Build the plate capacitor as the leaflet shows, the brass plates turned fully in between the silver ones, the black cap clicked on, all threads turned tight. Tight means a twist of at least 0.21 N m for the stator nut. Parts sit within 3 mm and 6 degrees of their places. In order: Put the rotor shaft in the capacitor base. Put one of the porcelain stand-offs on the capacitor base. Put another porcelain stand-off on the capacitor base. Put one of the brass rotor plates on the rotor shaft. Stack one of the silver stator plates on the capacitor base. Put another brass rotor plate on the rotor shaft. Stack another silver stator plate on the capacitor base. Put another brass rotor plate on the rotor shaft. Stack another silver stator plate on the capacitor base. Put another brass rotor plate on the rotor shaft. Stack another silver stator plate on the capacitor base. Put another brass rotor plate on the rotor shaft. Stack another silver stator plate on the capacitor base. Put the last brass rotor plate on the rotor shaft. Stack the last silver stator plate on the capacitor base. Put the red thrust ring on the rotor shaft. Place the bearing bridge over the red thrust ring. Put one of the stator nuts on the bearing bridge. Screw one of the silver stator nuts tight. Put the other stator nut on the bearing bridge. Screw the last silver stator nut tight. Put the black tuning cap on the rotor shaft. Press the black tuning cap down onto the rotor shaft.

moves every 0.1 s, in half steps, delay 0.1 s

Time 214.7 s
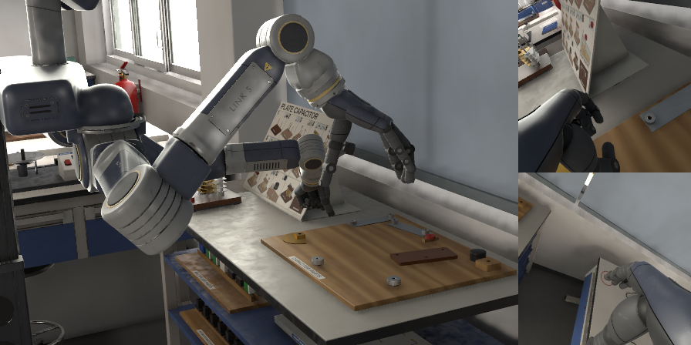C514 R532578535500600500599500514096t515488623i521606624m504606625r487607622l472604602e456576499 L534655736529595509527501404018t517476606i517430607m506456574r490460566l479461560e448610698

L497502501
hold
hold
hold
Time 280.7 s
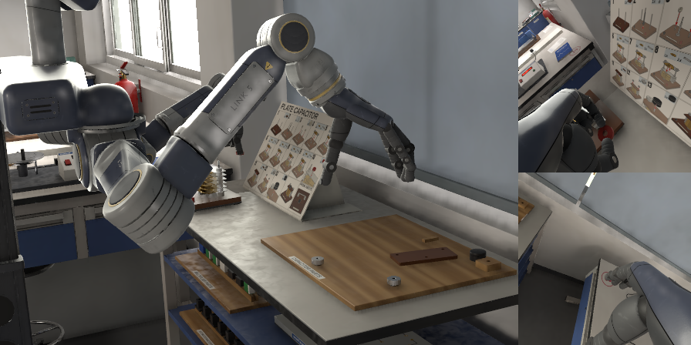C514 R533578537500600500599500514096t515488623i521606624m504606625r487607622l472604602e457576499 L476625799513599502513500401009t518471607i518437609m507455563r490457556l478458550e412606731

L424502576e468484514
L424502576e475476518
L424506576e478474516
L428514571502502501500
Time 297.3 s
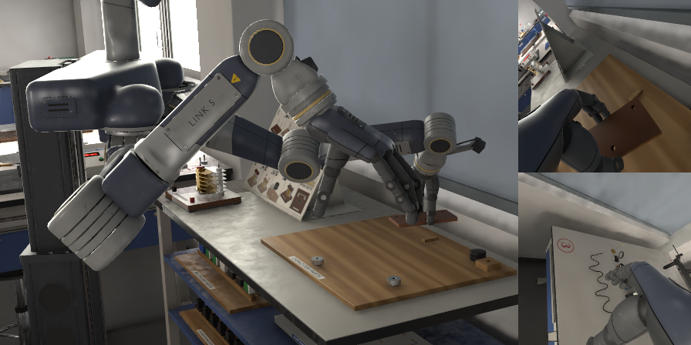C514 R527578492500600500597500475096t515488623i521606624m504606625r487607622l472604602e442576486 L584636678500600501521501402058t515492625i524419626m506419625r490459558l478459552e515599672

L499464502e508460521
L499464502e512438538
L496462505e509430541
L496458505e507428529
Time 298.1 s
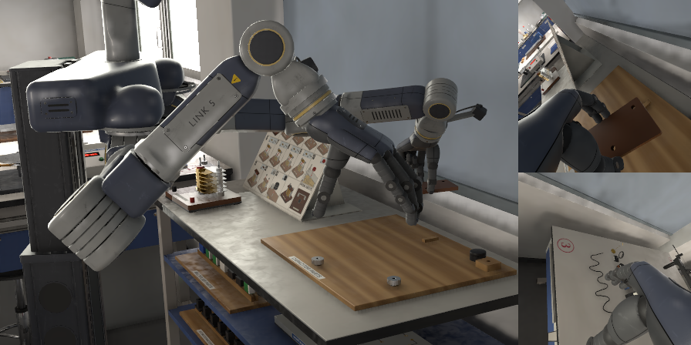C514 R527578492500600500597500475096t515488623i521606624m504606625r487607622l472604602e442576486 L584620679500600502521502402058t515492625i524419626m506419625r490458557l478459552e518579681

hold
L497498501 B499501501
B495506507
B487514517
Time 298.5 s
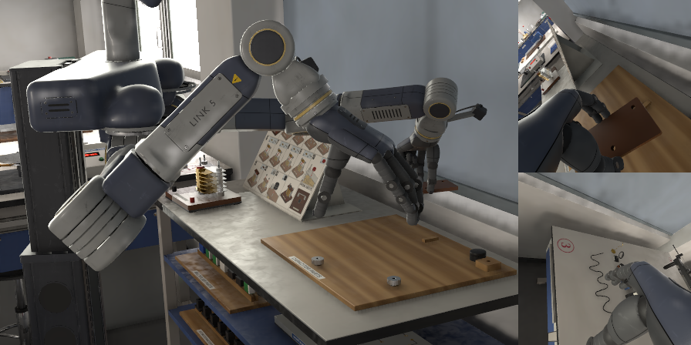C514 R527578492500600500597500476096t515488623i521606624m504606625r487607622l472604602e442576486 L584620679499600501521501402058t515492625i524419626m506419625r490458557l478459552e518579682

B478524527
B470532537
B464539545
B460543551
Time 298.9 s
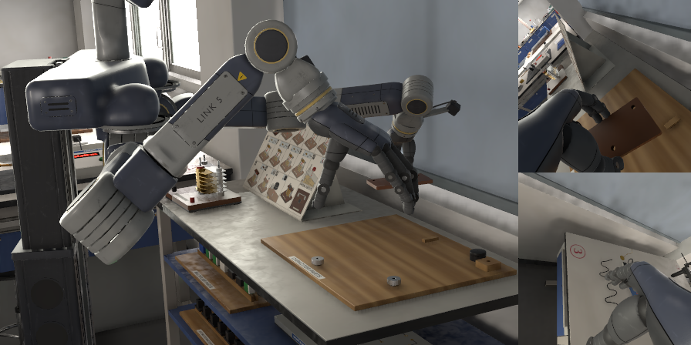C514 R528578509500600500599500483096t515488623i521606624m504606625r487607622l472604602e443576497 L570620699499600502529502404058t515492625i524419626m506419625r490458557l478459552e503579699

B457545553
B457545554
B458543552
B462539547
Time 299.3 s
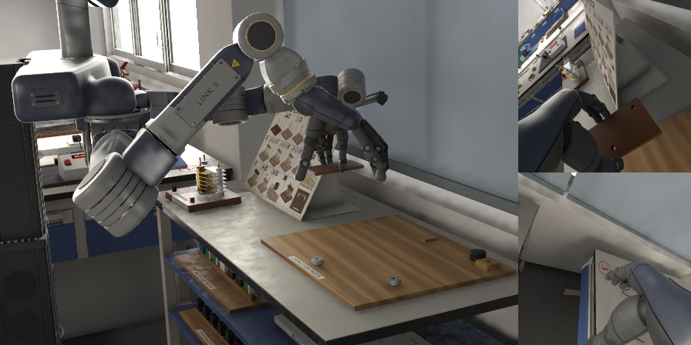C514 R523578546500600500600500499096t515488623i521606624m504606625r487607622l472604602e442576520 L534620741499600501544501410058t515492625i524419626m506419625r490458557l478459552e470579728

B468534541
Lt499492500 B475527532
B483519522
B492509511
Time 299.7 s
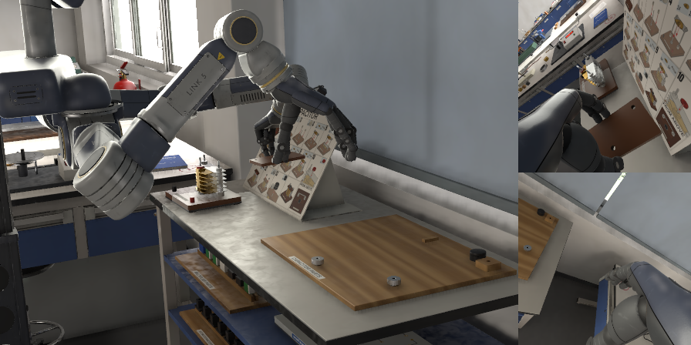C514 R515577574500600500599500512096t515488623i521606624m504606625r487607622l472604602e439576538 L501620769499600500555501416058t515492625i524419626m506419625r490458557l478459552e440579747

hold
hold
hold
hold
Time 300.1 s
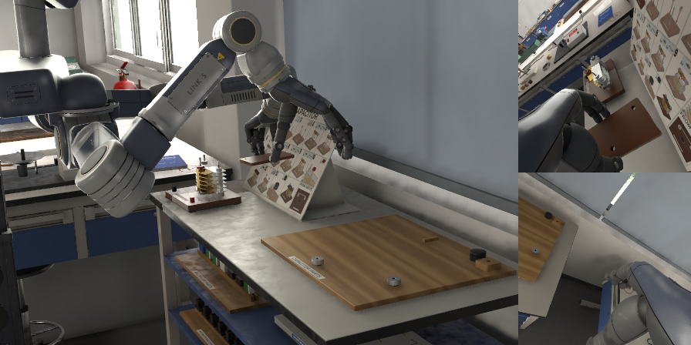C514 R515578577500600500599500513096t515488623i521606624m504606625r487607622l472604602e439576541 L498620771499600501556501417058t514492625i524419626m506418625r490458557l478459552e436579749

Lt501492500
hold
hold
hold
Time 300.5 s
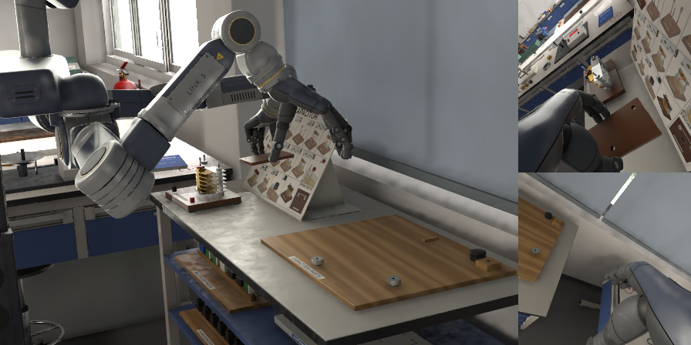C514 R514578578500600500599500514096t515488623i521606624m504606625r487607622l472604602e438576540 L497620772499600501556501417058t514492625i524419626m506418625r490458557l478459552e435579750

hold
L491498507500506500500
L484498517500512500500
L478500525500518500500
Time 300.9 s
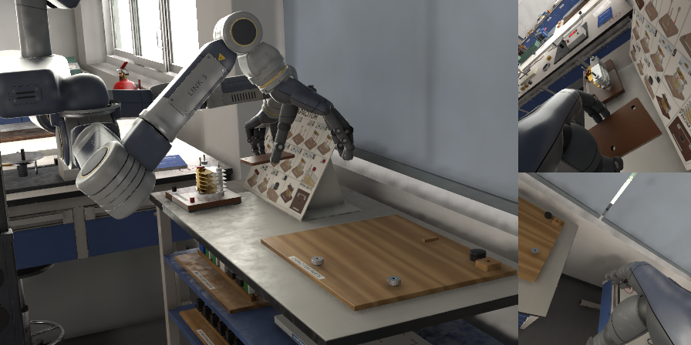C514 R515578577500600500599500513096t515488623i521606624m504606625r487607622l472604602e439576540 L497620772499600501555501416058t514492625i524419626m506418625r490458557l478459552e435579751

L474500530498524499500
L469498537498528499500
L465498541501532498500
L462500542501536498500
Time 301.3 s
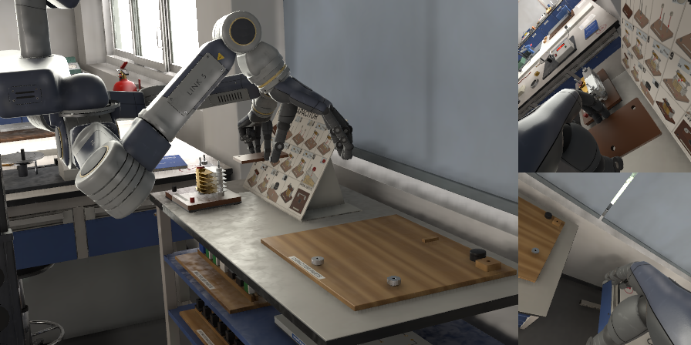C514 R515578577500600500599500514096t515488623i521606624m504606625r487607622l472604602e439576540 L492620778499600501539501408058t514492625i524419626m506418625r490458557l478459552e426582761

L462500542498536499500
L464498543498534499500e438498543
L464498543500534500500
L464498543500536500500
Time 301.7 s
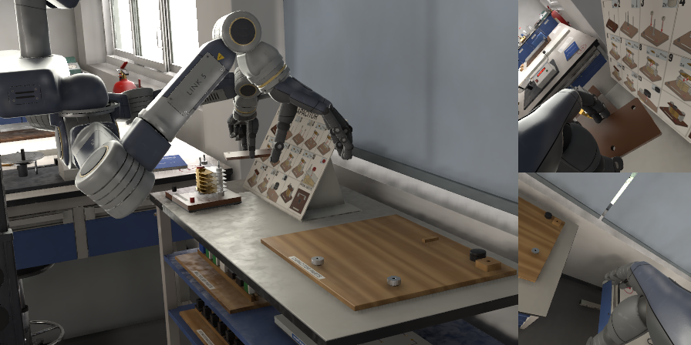C514 R515578577500600500599500514096t515488623i521606624m504606625r487607622l472604602e439576540 L485621788500600501513501401058t514492625i524419626m506418625r490458557l478459552e412584772

L465500541500536500500
L465500541500536500500
L463498541500536500500t502492500i499504500
L464498543499534497500
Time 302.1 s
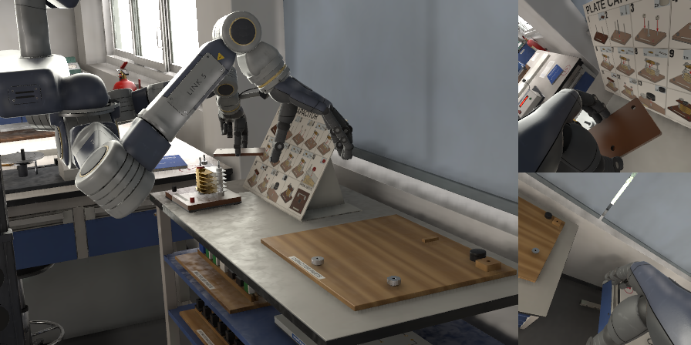C514 R515578578500600500599500514096t515488623i521606624m504606625r487607622l472604602e439576540 L478621797500600501486501401058t514492625i524419626m506418625r490458557l478459552e397585779

L464498543499534497500e435502513
L464500543500536500500
L465500541500536500500
L465500541498536499500t499492500
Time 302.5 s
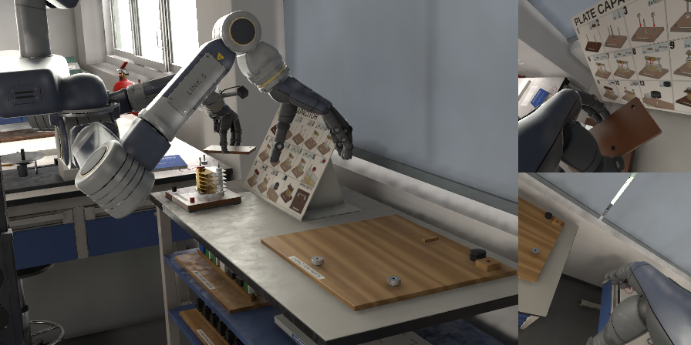C514 R515578578500600500599500514096t515488623i521606624m504606625r487607622l472604602e439576540 L470621807500600501460501408058t516492625i523419626m506419625r490458557l478459552e382587782

L465500541500536500500
L465500541501534498500
L465500540501534498500e458504497
L467502536500536500500
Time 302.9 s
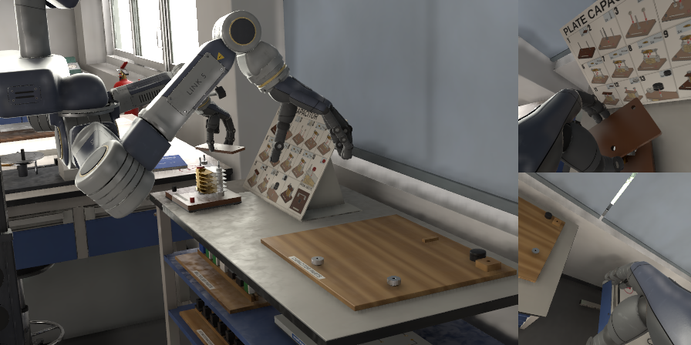C514 R515578578500600500599500513096t515488623i521606624m504606625r487607622l472604602e439576540 L463621816500600500437501422058t515492625i523419626m506419625r490458557l478459552e371589782

L470502533500536500500
L475502528500536500500
L478502525501534498500
L475508526501528498500
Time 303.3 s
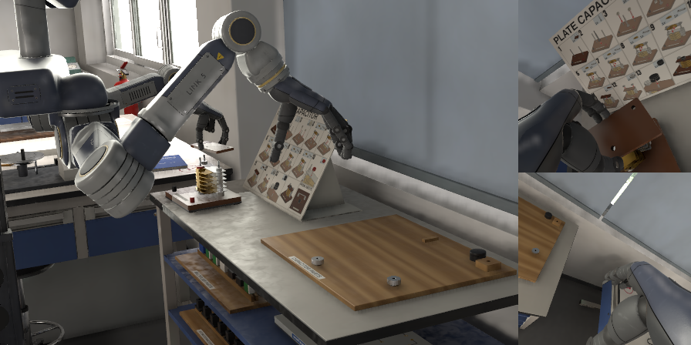C514 R515578578500600500599500513096t515488623i521606624m504606625r487607622l472604602e439576540 L457622823500600500418500442058t515492625i523419626m506419625r490458557l478459552e365591781

L474514530500520500500
L476524525500512500500
L484528517
L490520509
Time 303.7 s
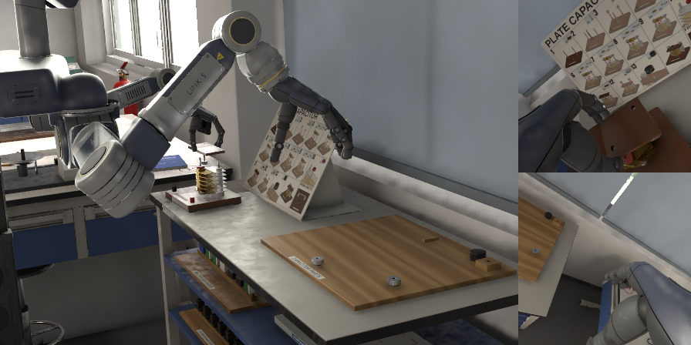C514 R515578578500600500599500514096t515488623i521606624m504606625r487607622l472604602e439576540 L452625829501600500410501456058t515492625i523419626m506419625r490458557l478459552e364593780

hold
hold
hold
hold
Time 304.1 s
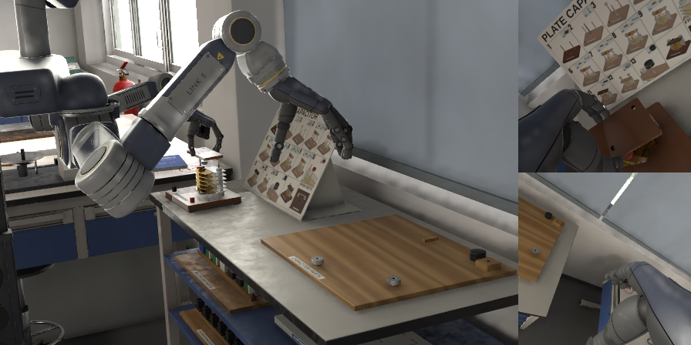C514 R515578578500600500599500513096t515488623i521606624m504606625r487607622l472604602e439576540 L451628831501600500410501456058t515492625i523419626m506419625r490458557l478459552e363595780

hold
L499496497
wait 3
L500500500497500501500
L501504503
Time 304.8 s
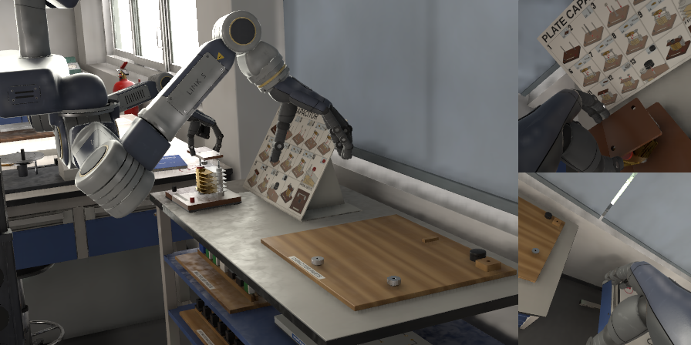C514 R515578578500600500599500513096t515488623i521606624m504606625r487607622l472604602e439576540 L451628830501600500410501456058t515492625i523419626m506419625r490458557l478459552e363595780

L499506502
L498506499e501496503
L498506499
L498506499
